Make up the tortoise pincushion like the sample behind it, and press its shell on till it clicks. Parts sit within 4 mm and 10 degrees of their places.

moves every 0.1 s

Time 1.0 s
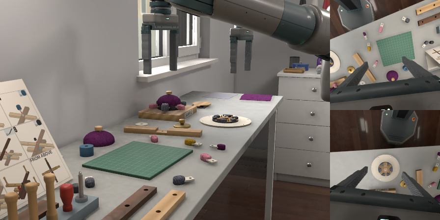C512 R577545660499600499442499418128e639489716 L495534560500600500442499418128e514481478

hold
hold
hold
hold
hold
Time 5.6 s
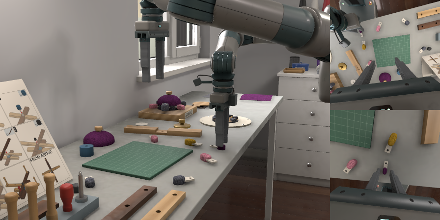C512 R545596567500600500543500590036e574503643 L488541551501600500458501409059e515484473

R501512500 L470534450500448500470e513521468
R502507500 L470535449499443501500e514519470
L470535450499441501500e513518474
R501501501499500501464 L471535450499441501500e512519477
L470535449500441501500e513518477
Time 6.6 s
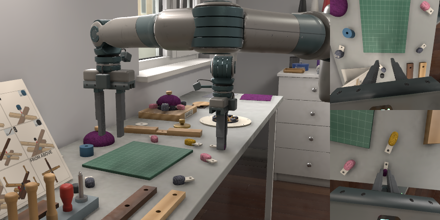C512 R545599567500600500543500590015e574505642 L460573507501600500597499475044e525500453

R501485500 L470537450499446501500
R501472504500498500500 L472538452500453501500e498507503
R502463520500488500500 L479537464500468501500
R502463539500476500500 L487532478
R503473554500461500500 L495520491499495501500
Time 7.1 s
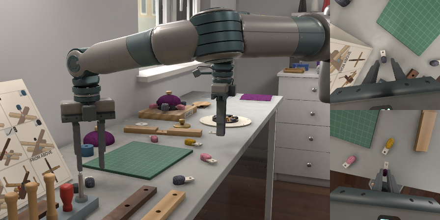C512 R545587574499600500526500596015e576498648 L450589491501600500596499528044e524504453

R503485560500451500500 L499509498499499501500
R503495561500445499500
R502498561500443500500
R502499561500442500500
R502499561500441500500e526500544
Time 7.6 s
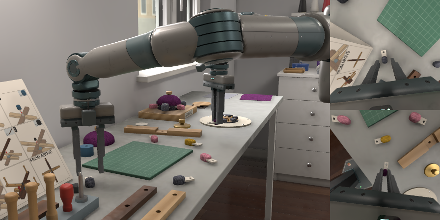C512 R545585598500600499455500589015e586498671 L450591491500600500596500529044e524504453

R503499561501441500500
R502499561501442500500
R503499560501443500500
R502500560500444500500
R502500559500444500500
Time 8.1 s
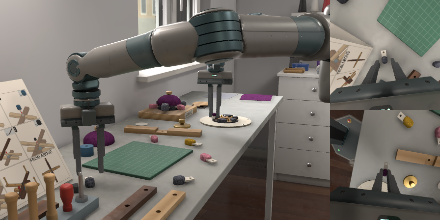C512 R546585627500600499401500516015e599498689 L450591491500600500596500529044e524504453

R502499559500444500500
R503499558501444500500e528503527
R503499558501444500500e527501524
R502499558501445500500e528500523
R502499559500445500500
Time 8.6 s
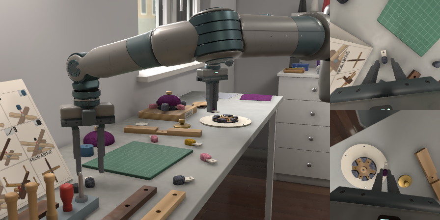C512 R547585652500600500422500438015e612499702 L450591491500600500596500529044e524504453

R502501561500450500500
R503506564500458500500
R503515553501472501500
R502524533501485501500
R501523513
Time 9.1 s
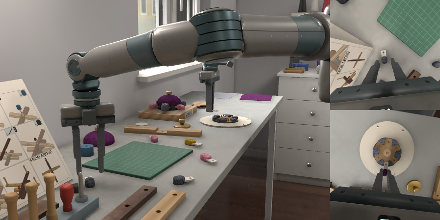C512 R548590674500600500460500409015e623503709 L450590491500600500596500529044e524504453

R501515502
hold
hold
hold
hold
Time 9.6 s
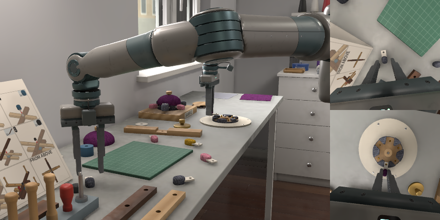C512 R548593674500600500460500408015e623506709 L450591491500600500596500529044e524504453

hold
hold
L502497500
L503497500
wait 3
R501500500
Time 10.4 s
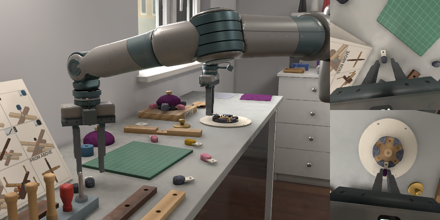C512 R548593674500600500460500408015e623506709 L450590491500600500596500529044e524504453

R500502500
R500503500
R501505500
R501508500
R502510500
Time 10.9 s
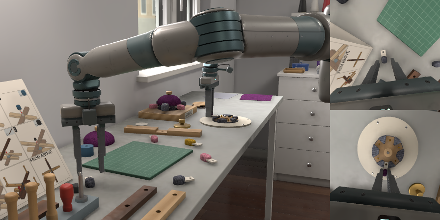C512 R547595674500600500460500408015e623507709 L450590491500600500596500529044e524504453

hold
R501503500
hold
hold
R501500500500500500513 L501499501500500500490
hold
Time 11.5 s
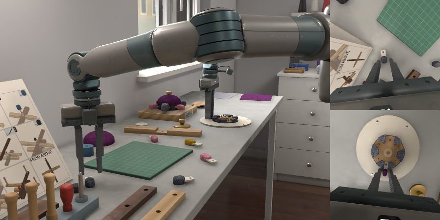C512 R547597674500600500460500408028e622508709 L450590491500600500596500529034e524504453

hold
hold
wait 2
R502491501 L501502501500501501500
R502477502 L499510502500502501500
R508465512e511478506 L499517503500503500500
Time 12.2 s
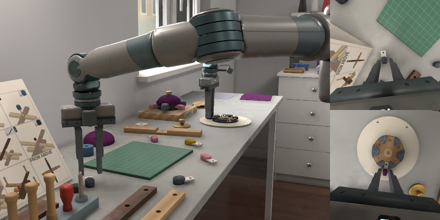C512 R548594674500600500460500408028e623507709 L450592491500600500596500528034e524505453

R517460528 L499520502
R528465546 L500516501
R535473557 L501509500
R537480562 L502503501
R538484563
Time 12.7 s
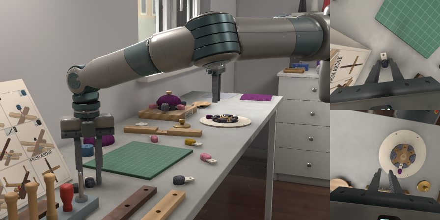C512 R558581692500600500460500408028e639499717 L449598492500600500597500526034e522506455

R538485564e546494515 L501500500500500501466
R538485564e544493512
R539485564 L501499500
R539486564
R538486564
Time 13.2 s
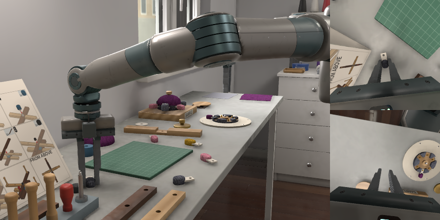C512 R575575720500600500460500408028e660497722 L449598492500600500597500526023e523506455

R538486564
R534487558 L501491500
R529489548e517498502 L502477501
R520492532e509498501 L507465511500501500500
R512495517e504497500 L517461528500503500500
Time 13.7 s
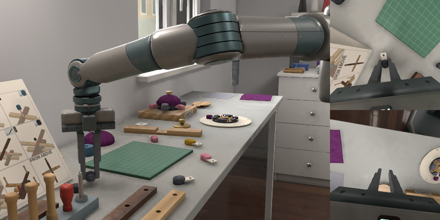C512 R588570743500600500460499408028e671497724 L450593493499600500597501526023e524505454

L528469545500506499500
L535481557500510499500
L538491563500513499500
L539496565501515500500e488494516
L540498565501516500500e486492520
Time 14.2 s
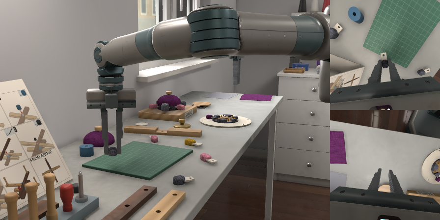C512 R589569744500600500460500408028e672496724 L463585516499600499599501511023e522502456

L540498565501516499500
L540499564500516499500
L539499565500517499500
L539499565501517500500e478492540
L540499565501517500500
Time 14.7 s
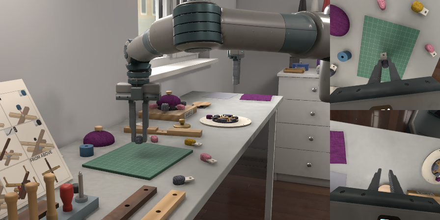C512 R589569744500600500460500408028e672496724 L480584544499600499599501486023e515499468

L540499565501517499500
L540499565501517499500
L539499565501516499500e480493555
L539499564500516500500
L539498564500517500500
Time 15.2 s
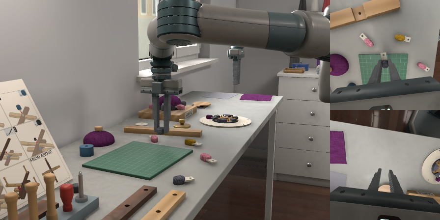C512 R589569744500600500460500408028e672496724 L497584572500600500593500462023e506496490

L539498564500517500500
L539499565501517500500e490496568
L539499564501516500500
L540499564501516499500
L540499564501516499500
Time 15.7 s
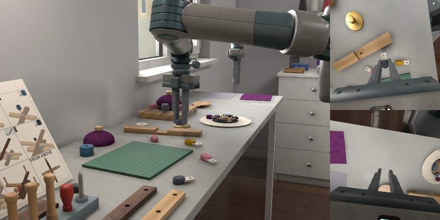C512 R589569744500600500460500408028e672496724 L514584600500600499580500440023e502494519

R500499499 L539499564501517500500
L538499564501517500500e509502571
L539499564501517500500e513501570
L539499564501516500500
L539499564501516500500
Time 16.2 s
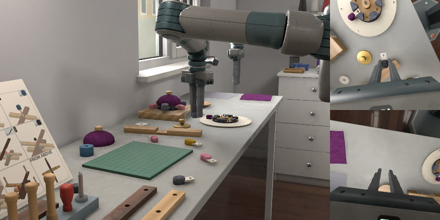C512 R589570744500600500460500408028e672496724 L531584628500600499563500422023e507494550

L539499564501515500500
L538502563501512500500
L538506561501509500500
L531513550
L519523530
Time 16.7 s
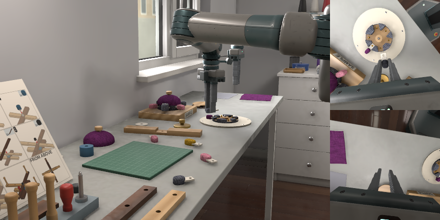C512 R589570745500600500460500408028e672496724 L547586655500600499549499413023e519499578

L508524512e510516517
L501516502501500500500
hold
hold
hold
